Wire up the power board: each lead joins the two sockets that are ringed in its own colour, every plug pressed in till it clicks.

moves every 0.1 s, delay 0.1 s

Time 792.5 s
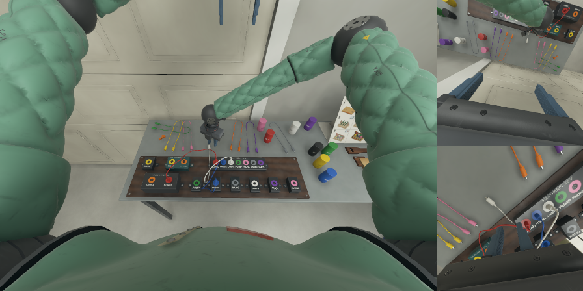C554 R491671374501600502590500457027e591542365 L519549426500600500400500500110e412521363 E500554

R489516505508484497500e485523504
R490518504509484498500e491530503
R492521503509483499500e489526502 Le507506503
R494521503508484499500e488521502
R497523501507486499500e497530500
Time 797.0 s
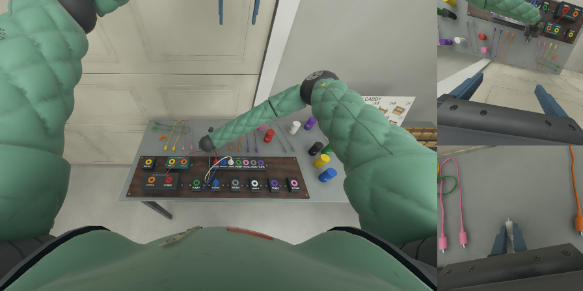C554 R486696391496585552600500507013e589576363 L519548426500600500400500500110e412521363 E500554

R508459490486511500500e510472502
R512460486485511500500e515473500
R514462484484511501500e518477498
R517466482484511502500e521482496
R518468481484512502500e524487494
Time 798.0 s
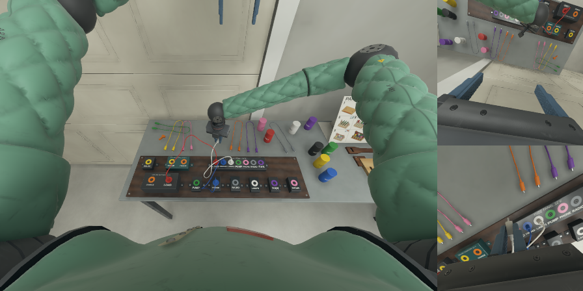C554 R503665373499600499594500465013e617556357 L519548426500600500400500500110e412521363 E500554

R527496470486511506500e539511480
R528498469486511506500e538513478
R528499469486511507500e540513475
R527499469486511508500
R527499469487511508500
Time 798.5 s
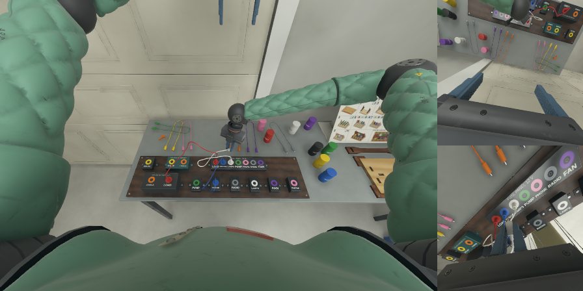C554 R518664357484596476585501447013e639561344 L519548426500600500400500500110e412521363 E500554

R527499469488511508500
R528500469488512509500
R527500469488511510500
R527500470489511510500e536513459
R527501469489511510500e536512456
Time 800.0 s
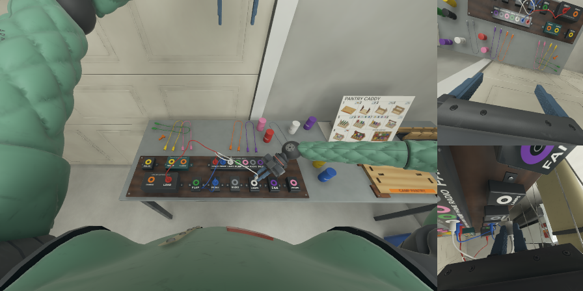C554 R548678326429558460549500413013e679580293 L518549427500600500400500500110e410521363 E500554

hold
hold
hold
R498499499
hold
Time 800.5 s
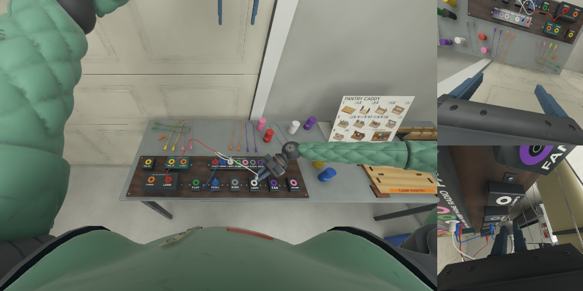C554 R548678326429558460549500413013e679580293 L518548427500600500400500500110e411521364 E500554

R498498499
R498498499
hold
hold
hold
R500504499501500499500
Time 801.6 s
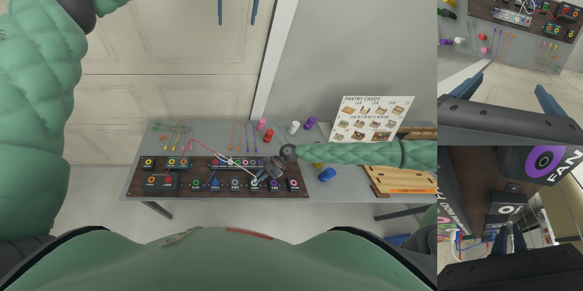C554 R548686326433564462549500413013e677581296 L518549427500600500400500500110e411521364 E500554

R500509499
R499506499
R499506499
R499505498
R499505498
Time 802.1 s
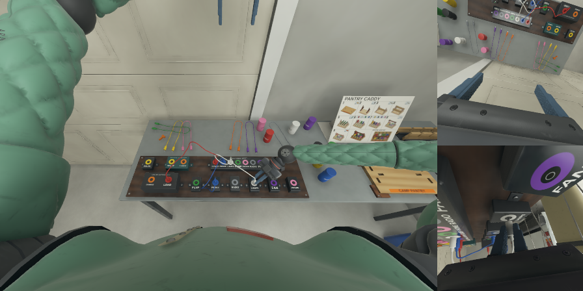C554 R548689327434566463549500413013e676583297 L518548427500600500400500500110e411521364 E500554

hold
hold
hold
hold
hold
R499505499
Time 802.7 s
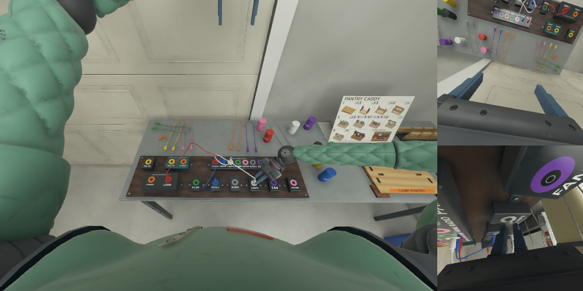C554 R548690327434566462550500413013e676583297 L518549427500600500400500500110e411521364 E500554

R499508499
R498509499
R498510498e494505508
hold
hold
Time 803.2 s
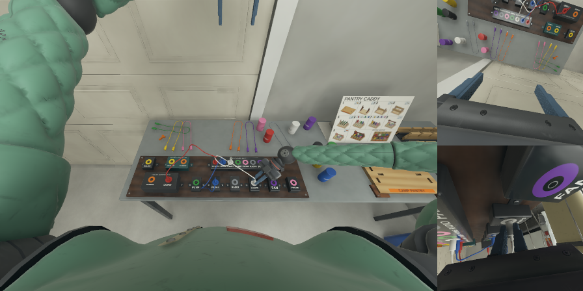C554 R548691327434564462550500413013e676584298 L518549427500600500400500500110e411521364 E500554

R498508498
hold
R498507498
R498503498
R498499498
R498498498
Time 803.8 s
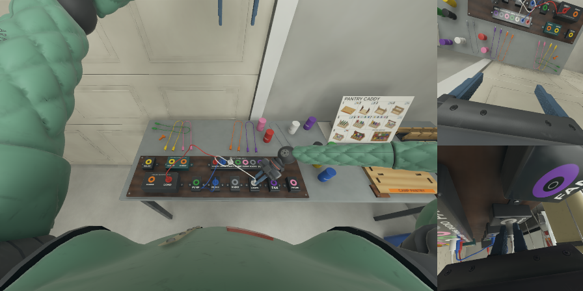C554 R548691327434565462549500413013e676583298 L518549427500600500400500500110e411521364 E500554

hold
hold
R498497498
hold
R498496499
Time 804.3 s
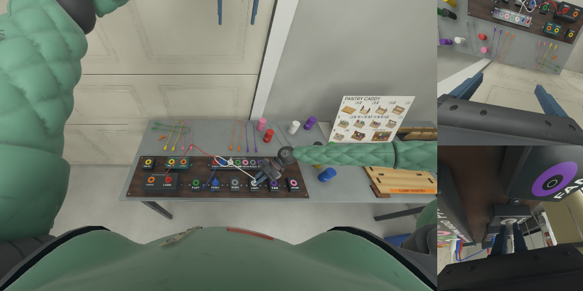C554 R548691326435566463549500413013e676583297 L518548427500600500400500500110e410521363 E500554

hold
hold
R499498499
hold
hold
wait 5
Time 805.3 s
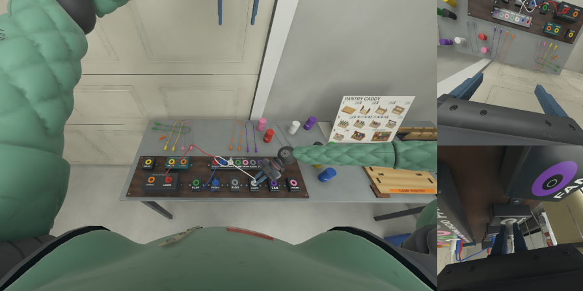C554 R548691326435566463549500413013e676583297 L518549427500600500400500500110e410521363 E500554

R499498499500500500516
hold
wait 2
R500498499
R502491500501502498500
R504482502502505496500
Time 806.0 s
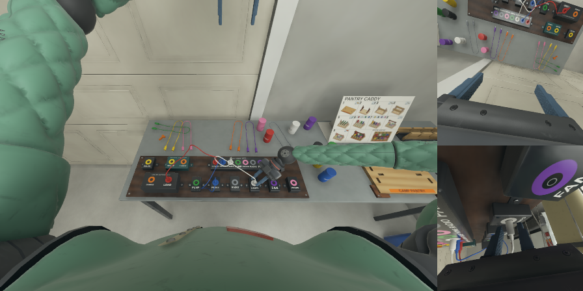C554 R548690327434566463549500413029e676583297 L518549427500600500400500500110e411521364 E500554

R508473504504509494500
R511467507504512492500
R515465510504514491500e513472484
R517467513503515490500
R519472515503515489500
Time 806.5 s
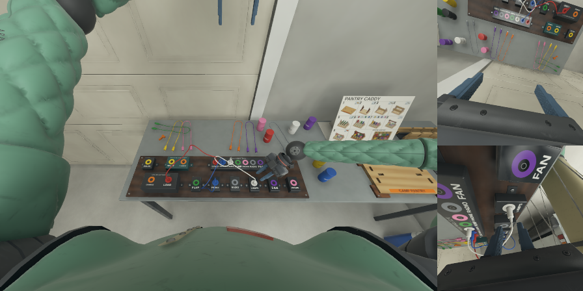C554 R554675331438576480531500405029e684568287 L518548427500600500400500500110e410521364 E500554

R520475516502515489500
R521478518502516489500
R521482519501516488500
R522486519500516488500
R523489520500515489500
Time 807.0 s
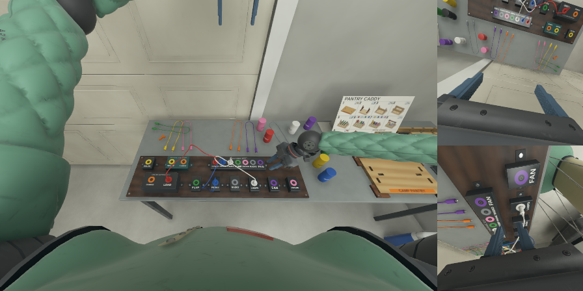C554 R566664341452588499503500400029e688561279 L518549427500600500400500500110e410521364 E500554

R524492521500515489500
R525495522499516488500e497494509
R526497522498516488500e497494511
R525498523497515489500e495495515
R525499523497515489500
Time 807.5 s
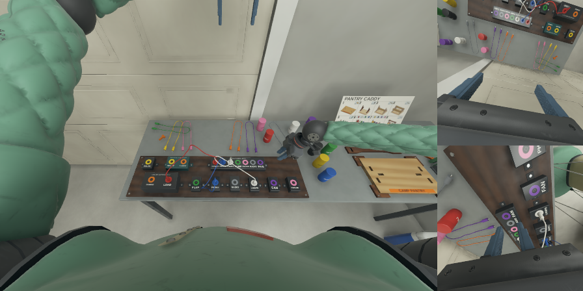C554 R578662351470595507477500403029e688558280 L518549427500600500400500500110e410521364 E500554

R526498523496516489500
R526498522496516489500
R526498521495515489500
R526499522494515490500
R526499522494516491500
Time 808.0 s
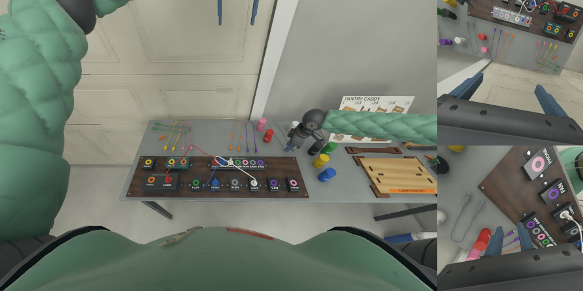C554 R592662364491599505451500413029e686557285 L518549427500600500400500500110e410521364 E500554

R526499522494516490500e489498525
R525501522493515491500e487497528
R524504522492515491500
R523508519492515492500
R522513518491516492500
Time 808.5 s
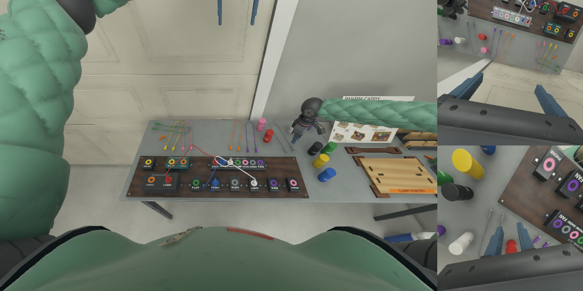C554 R606663376506600493428499430029e681556295 L518549427500600500400500500110e410521363 E500554

R521515518491516493500
R519519517491516493500
R519523515491515494500
R517526513490515495500e476514534
R514528512490515495500
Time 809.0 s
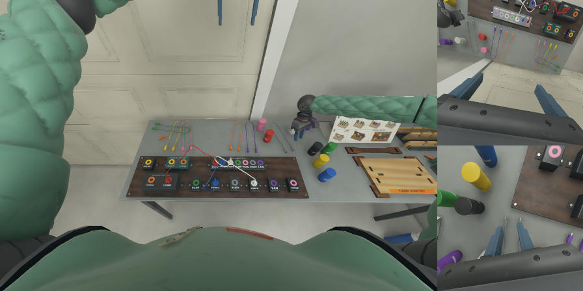C554 R618675386513595471410499457029e672561311 L518549427500600500400500500110e410521363 E500554

R509530509492513496500
R505532504493511497500
R502526500495508498500
R500518499496506498500
R499508499
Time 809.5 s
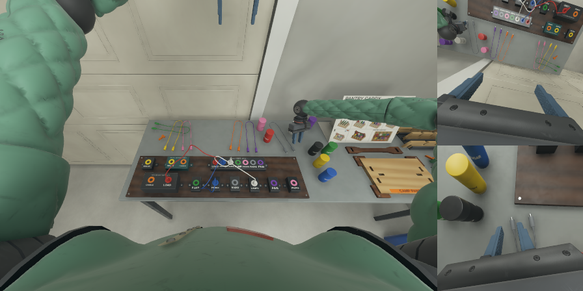C554 R623690389511589455403499476029e664569319 L518548426500600500400500500110e410521363 E500554

hold
hold
hold
R499499498
R499504497500502500500
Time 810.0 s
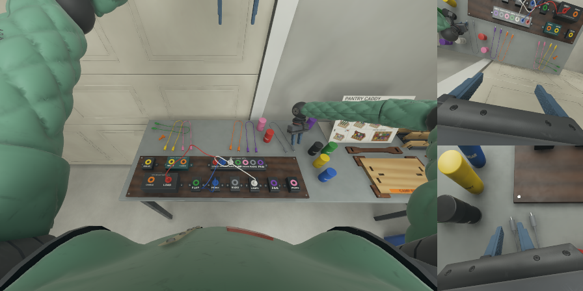C554 R622691389511588454403500477029e663570320 L518548426500600500400500500110e410521363 E500554

R499510496500505500500
R498515496500506500500e489513509
R498517496501506500500
R498514497501505500500
R498511497500503500500
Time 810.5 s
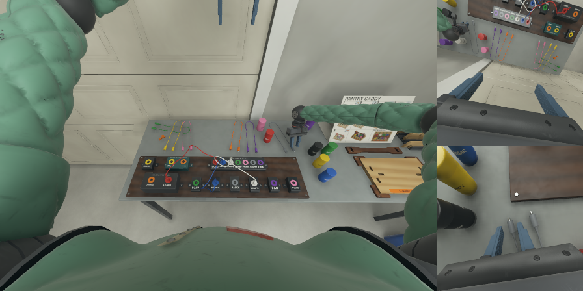C554 R622699388506588454401500486029e662574320 L518549426500600500400500500110e410521363 E500554

R498507499
R499506499
R500503499
hold
hold
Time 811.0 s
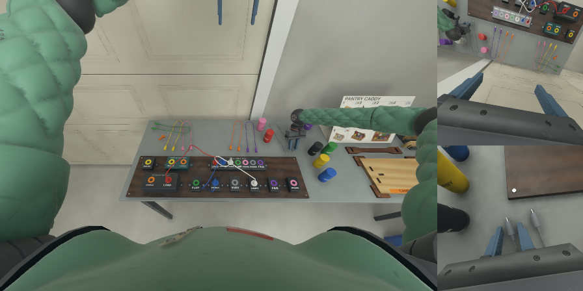C554 R622703388506588453401500488029e661576321 L518548426500600500400500500110e410521363 E500554

R500499498500500500471
hold
hold
hold
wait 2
R498495499501499500500
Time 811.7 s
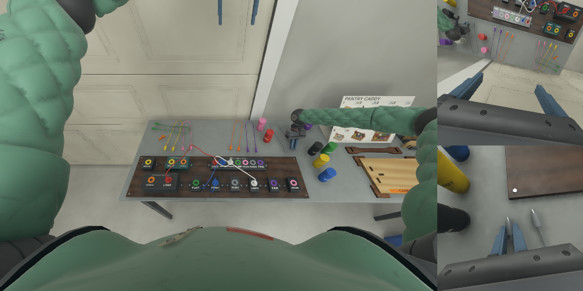C554 R622703388506588453401500488013e661576321 L518549426500600500400500500110e410521363 E500554

R498487499502498500500
R499475498504497500500
R500462498506495501500e510482493
R500452497508493502500e515476487
R499447494509491502500e517475483
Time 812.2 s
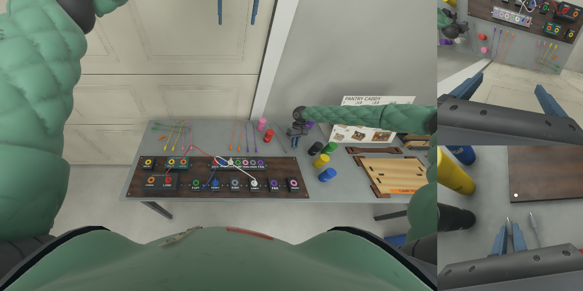C554 R622694387507591459401500483013e666570316 L518549426500600500400500500110e410521363 E500554

R499445492510491502500e520477476
R498444492510490503500e518479476
R499445491509490504500e518480473
R499444491510490504500
R499444491510490504500
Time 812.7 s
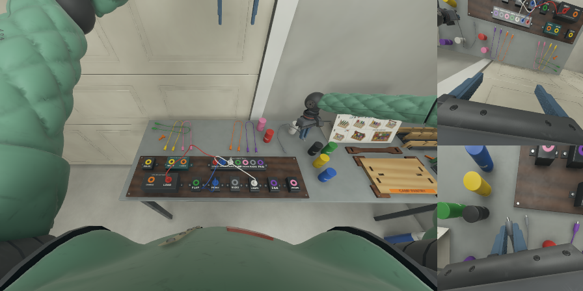C554 R622666385508597477406500466013e678556301 L518548426500600500400500500110e410521363 E500554

R498443491510490504500
R498444490509490505500e513488472
R499444490509490505500e512489470
R499443491509490506500e510490471
R498445491509490506500
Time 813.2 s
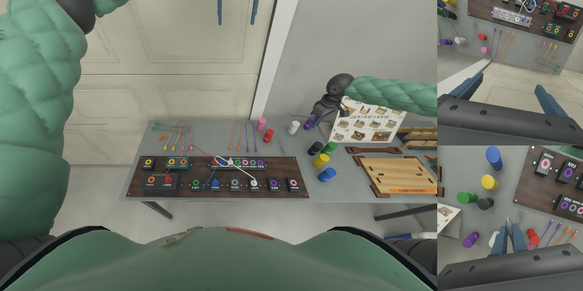C554 R621637380502600496414500449013e688549280 L518548427500600500400500500110e410521363 E500554

R498443491509490506500
R498443490509490507500
R498444490508489508500
R497446489508489508500
R490456487509489509500
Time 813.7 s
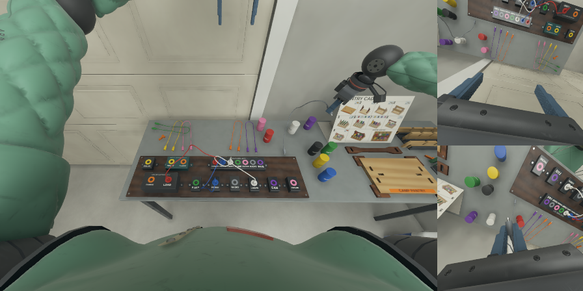C554 R621605375488598513426500432013e694547258 L517548427500600500400500500110e410521364 E500554

R481472483510488510500
R471494479509487511500
R465515477508488510500
R462528476507489510500
R461532476506490510500
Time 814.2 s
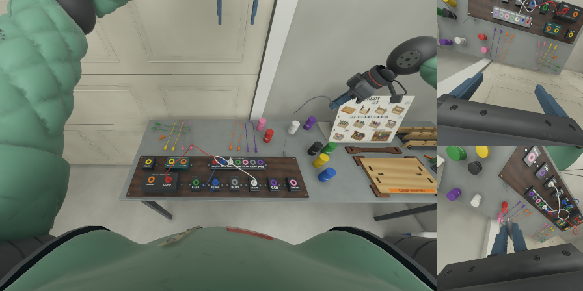C554 R610599367469592523441500419013e695549248 L517548427500600500400500500110e410521364 E500554

R462534477506490510500
R461535477506489510500
R460536480505489510500
R460537485504490511500
R459539491504490511500
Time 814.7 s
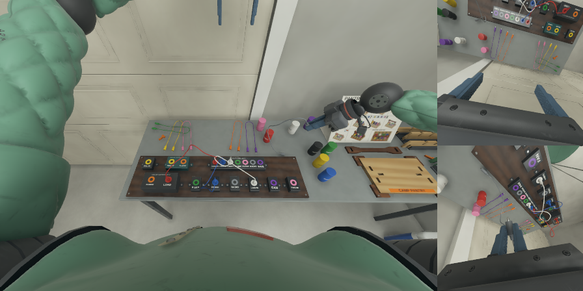C554 R591617356449582524457500409013e696551244 L517548427500600500400500500110e410521364 E500554

R462539497504490511500e496504540
R462540501504489511500
R462539504504490511500
R462541504503490510500
R462540504502490510500
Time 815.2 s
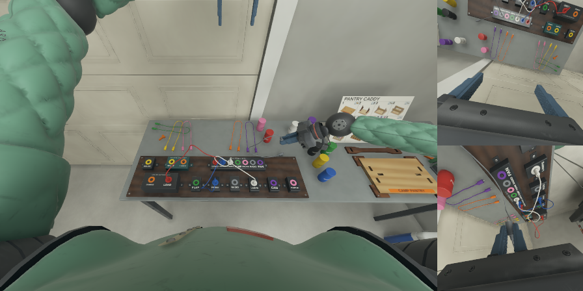C554 R568642356427567517477500403013e692557268 L518549427500600500400500500110e410521364 E500554

R463539504502490510500e483530549
R464541504502490511500e480538546
R471541503501491510500e480542537
R481539501501493509500e483543523
R490532500501495506500
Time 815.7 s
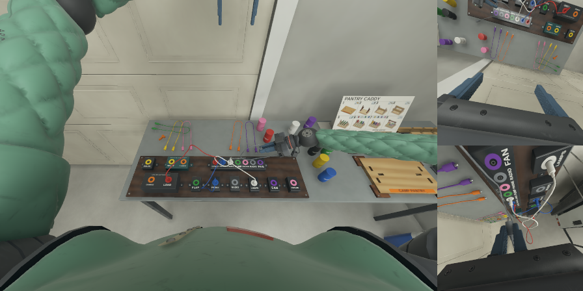C554 R552664358415552504495499400013e683575286 L518549427500600500400500500110e410521363 E500554

R496524499501497504500
R498513498501498502500
R499504499
hold
hold
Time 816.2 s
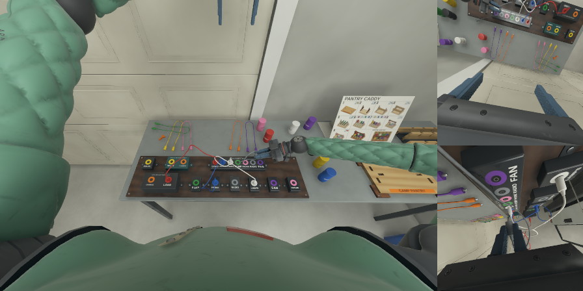C554 R550673358412547501499500400013e681582287 L518548427500600500400500500110e410521363 E500554

hold
R499506499
R500513499
R500517499e493520502
R499518499
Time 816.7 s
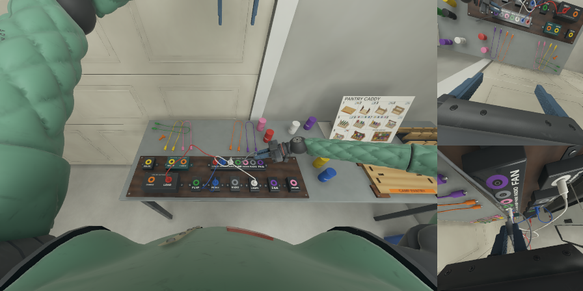C554 R550677358412547501499500400013e680585287 L518549427500600500400500500110e411521364 E500554

R499519498
R499518499500500500500
R499515499
R499512499
R499509499e495515500
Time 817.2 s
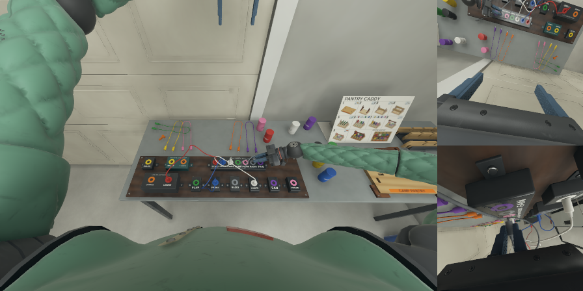C554 R550686358411547500500500400013e678592287 L518549427500600500400500500110e410521364 E500554

R499508498e495516498
R500510498
R500511499
R499510499
hold
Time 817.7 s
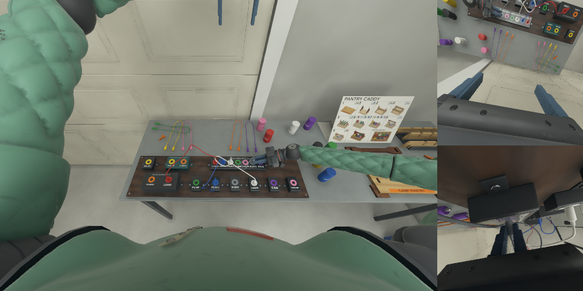C554 R550690359411545501500500400013e677596286 L518549427500600500400500500110e411521364 E500554

hold
R499502499
R499498499
R499497499
hold
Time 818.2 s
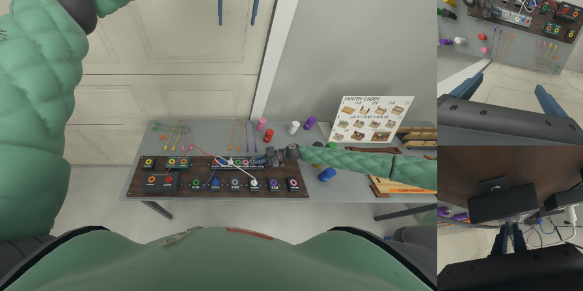C554 R550689359411546501500500400013e678596286 L518549428500600500400500500110e411521364 E500554

hold
hold
R499496499
hold
hold
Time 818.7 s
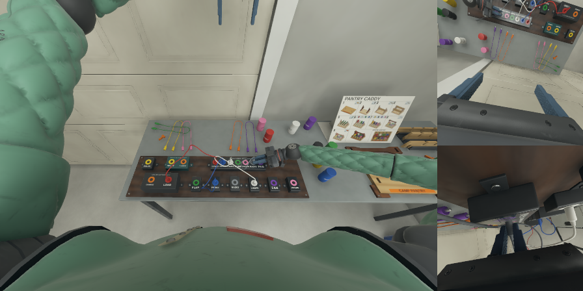C554 R550689358412547501499500400013e678595286 L518548427500600500400500500110e410521363 E500554

R499498499500500500500
hold
hold
hold
hold
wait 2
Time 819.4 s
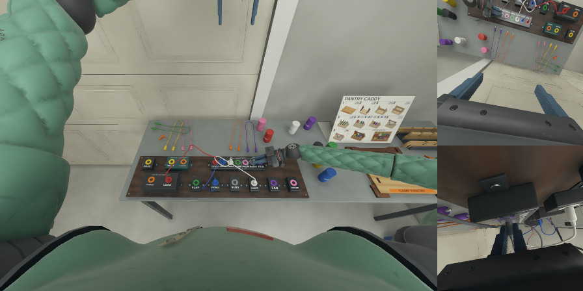C554 R550689358412547501499500400013e677595286 L518549427500600500400500500110e410521364 E500554

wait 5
R499498499500500500514
hold
hold
hold
hold
R501494499500500498500
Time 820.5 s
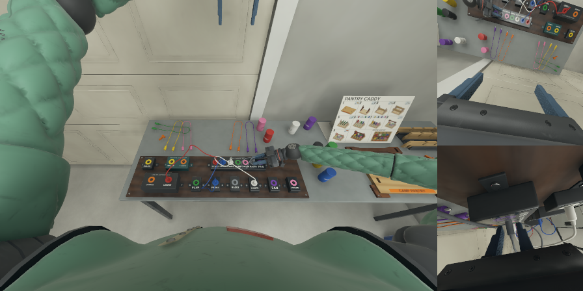C554 R550689358412547501499500400027e678595286 L518549427500600500400500500110e410521364 E500554

R504487499500499495500
R507479499500498490500
R509474499500498486500
R511471501501498483500e504467512
R512472501500497482500e503471510
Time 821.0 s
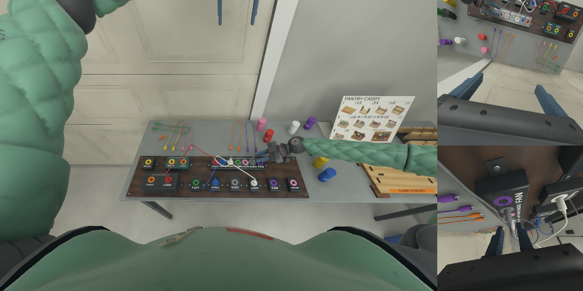C554 R554680358422563499502500400027e681581288 L518549427500600500400500500110e410521363 E500554

R513472504500497480500
R514475506501497480500
R515478508501497480500
R516480509501497480500
R515482510501497480500
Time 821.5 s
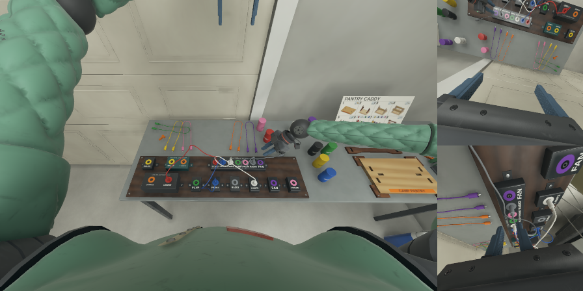C554 R563668362449586497507500400027e681567293 L518549427500600500400500500110e410521364 E500554

R515484510501497480500
R516487511502497480500
R518489511502497481500
R518494511502497481500e488489524
R519497512502497480500
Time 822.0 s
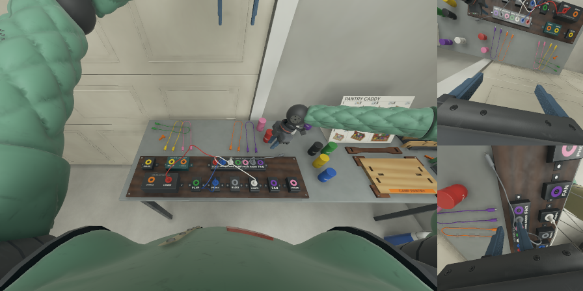C554 R571662368478597497512500401027e679562299 L518549427500600500400500500110e410521363 E500554

R519501512503498480500
R517506511503498481500
R516510510503497480500
R515513510503497480500
R514515509503497480500
